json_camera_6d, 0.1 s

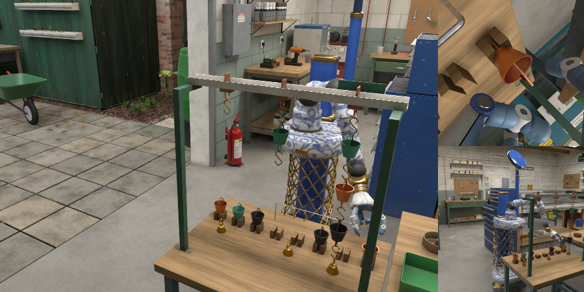R 554 322 1364, 0 91 -41, 1 -41 -91, 68, tips 0 28 102, 42 24 147, -43 24 147. Base. Camera 910, 0 -93 -37
{"arm": {"position": [0.554, 0.322, 1.364], "rotation": [1.000, 0.006, 0.010, 0.012, -0.409, -0.912], "gripper": 0.068, "thumb": [0.000, 0.028, 0.102], "index": [0.042, 0.024, 0.147], "middle": [-0.043, 0.024, 0.147]}, "base": [0.000, 0.000, 0.000]}

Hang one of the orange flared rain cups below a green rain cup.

{"arm": {"position": [0.554, 0.324, 1.363], "rotation": [1.000, 0.006, 0.011, 0.013, -0.408, -0.913], "gripper": 0.068, "thumb": [0.000, 0.028, 0.102], "index": [0.042, 0.024, 0.147], "middle": [-0.043, 0.024, 0.147]}, "base": [0.000, 0.000, 0.000]}
